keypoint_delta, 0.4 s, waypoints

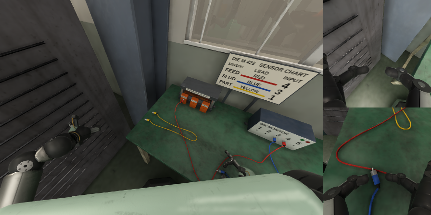R 343 694 110, -60 69 41, 47 -11 87, 31, tips 0 -25 129, 23 103 129, 0 24 131, -23 102 130. L -408 552 312, -13 66 74, 99 9 10, 31, tips 0 25 129, 23 -102 129, 0 -24 131, -23 -103 129. Base. Camera 720, 0 77 63, 100 0 0

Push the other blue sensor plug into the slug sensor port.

R500517500498500497502499505t500499500i500500500m500500500r500501499 L500500500505500501496499500t500500500i500500500m500500500r500500500 B500500500
